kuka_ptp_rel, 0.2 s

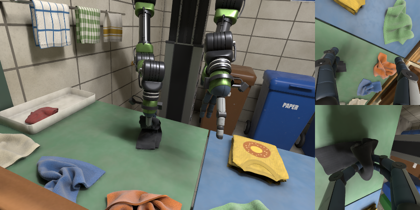R joints -30 23 81 -3 -94 -164, 488 26 884, -48 -12 -87, -84 -20 50, 16, tips 0 -16 145, 12 16 146, -12 17 146. L joints 2 16 111 -14 -81 -165, 614 270 1012, 13 5 -99, 93 34 14, 126, tips 0 75 145, 12 -74 147, -12 -74 147. Torso joints 656. Base. Camera 1111 264 1273, -86 -29 -43, -36 93 8

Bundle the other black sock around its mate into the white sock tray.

R: PTP_REL {A1 -0.77, A2 -3.35, A3 5.83, A4 -1.62, A5 1.52, A6 1.03}
R: GRIP(22.4)
R: SET_thumb({thumb_x 0.0, thumb_y -7.1, thumb_z 0.8})
R: SET_index({index_x 0.0, index_y 6.3, index_z 0.7})
R: SET_middle({middle_x 0.0, middle_y 6.2, middle_z 0.6})
L: PTP_REL {A1 -0.01, A2 -0.02, A3 0.05, A4 0.00, A5 -0.02, A6 0.00}
